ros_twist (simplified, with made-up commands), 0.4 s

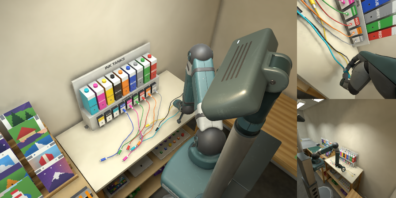R 392 -323 43, -9 -46 -88, 98 -19 0, 2, tips 18 34 106, 19 57 107, 7 45 63. Base. Camera -111 531 1197, 46 -50 -74, -73 -68 1

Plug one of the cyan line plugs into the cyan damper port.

twist: {linear: {x: -0.012, y: -0.111, z: 0.026}, angular: {x: 0.00, y: -0.01, z: -0.19}}
gripper: {position: 0.000}
thumb: {thumb_x: 0.000, thumb_y: 0.000, thumb_z: 0.000}
index: {index_x: 0.000, index_y: 0.000, index_z: 0.000}
middle: {middle_x: 0.000, middle_y: 0.000, middle_z: 0.000}
cmd_vel: {linear: {x: 0.000, y: 0.000}, angular: {z: 0.000}}
